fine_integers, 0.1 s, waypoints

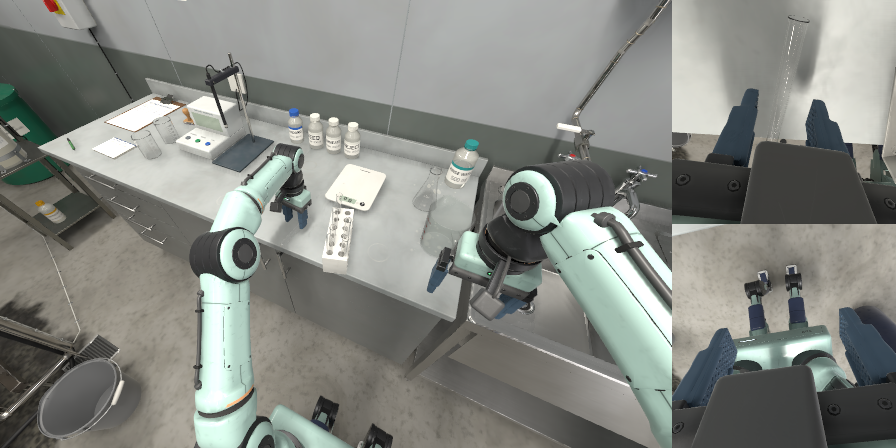R 282 -83 257, 0 0 -100, 0 -100 0, 94. L 451 369 49, -5 1 -100, -12 -99 0, 45. Camera 26 33 656, 58 27 -76, 42 -91 0
28220,-8289,25725,-31413,9,-14,9400,45146,36913,4934,-31325,1832,846,4500

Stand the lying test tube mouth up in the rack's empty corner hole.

28241,-8235,25715,-31413,9,-10,9400,45311,36902,4849,-31322,1828,807,4500
